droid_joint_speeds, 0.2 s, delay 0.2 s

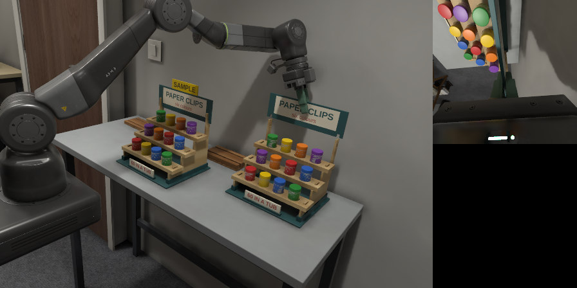R joints 21 58 34 -22 79 -110, 695 -402 1090, 2 -41 -91, 100 2 1, 3. Torso joints 486. Base. Camera -241 -808 1358, 73 57 -38, 64 -76 9

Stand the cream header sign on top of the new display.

[0.00, 0.00, 0.05, 0.00, -0.05, 0.02, 1.00, 0.000, 0.000, 0.000, 0.00]
